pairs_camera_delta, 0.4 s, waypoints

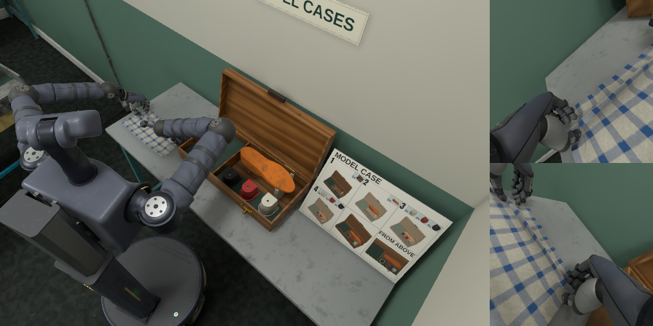R -308 -107 1440, 0 59 81, 30 -77 56, 17, tips 15 30 124, 21 62 126, 4 63 125, -13 63 122, -29 67 110. L -511 -254 1547, 0 59 81, -73 55 -40, 18, tips 15 -31 124, 22 -63 125, 4 -64 125, -13 -65 123, -29 -66 110. Base. Camera 1122, 0 -59 -81

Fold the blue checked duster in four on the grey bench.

R: position x=+2 y=-4 z=+4 grip=+20 thumb thumb_x=+0 thumb_y=-9 thumb_z=+0 index index_x=+0 index_y=+12 index_z=-1 middle middle_x=+0 middle_y=+10 middle_z=+0 ring ring_x=+1 ring_y=+10 ring_z=-1 little little_x=+2 little_y=+9 little_z=-1 | L: position x=+4 y=-2 z=+2 grip=+25 thumb thumb_x=+0 thumb_y=+12 thumb_z=+0 index index_x=-2 index_y=-14 index_z=-1 middle middle_x=+0 middle_y=-11 middle_z=+0 ring ring_x=+0 ring_y=-8 ring_z=-1 little little_x=+1 little_y=-9 little_z=-1 | base forward=+0 left=+0 turn_left=+0.0
